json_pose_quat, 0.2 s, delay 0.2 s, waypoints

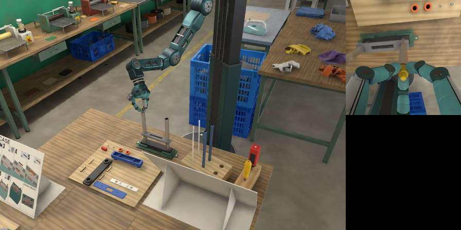R 551 231 272, 0 1 -100, 7 -100 -1, 11, tips 0 -13 152, 11 7 152, -13 8 152. Base. Camera 902 1493 1166, -32 -75 -59, -92 40 -2
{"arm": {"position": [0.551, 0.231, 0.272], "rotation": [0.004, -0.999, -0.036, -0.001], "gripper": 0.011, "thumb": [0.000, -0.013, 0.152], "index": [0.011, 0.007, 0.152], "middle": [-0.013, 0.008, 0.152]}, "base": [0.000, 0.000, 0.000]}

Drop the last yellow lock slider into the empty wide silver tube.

{"arm": {"rotation": [-0.001, -0.999, -0.042, 0.000], "gripper": 0.000, "thumb": [0.000, -0.008, 0.150], "index": [0.004, 0.003, 0.149], "middle": [-0.006, 0.004, 0.149]}}
